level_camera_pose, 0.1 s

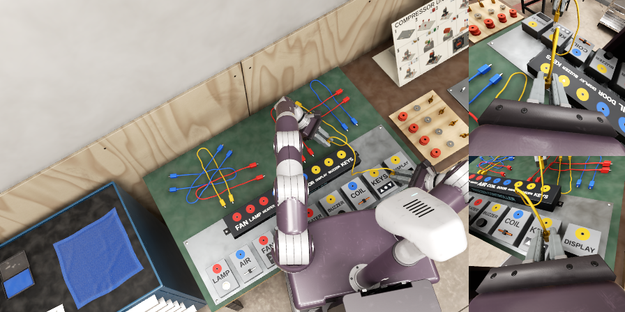R 426 1462 520, -71 57 41, 50 -1 87, 15. L 193 1457 667, 71 57 -41, -50 -1 -87, 15. Base. Camera 1554, -11 91 39, 99 12 0
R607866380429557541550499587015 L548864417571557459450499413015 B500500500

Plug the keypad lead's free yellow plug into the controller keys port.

R605866381429557541550499587000 L550864416571557459450499413000
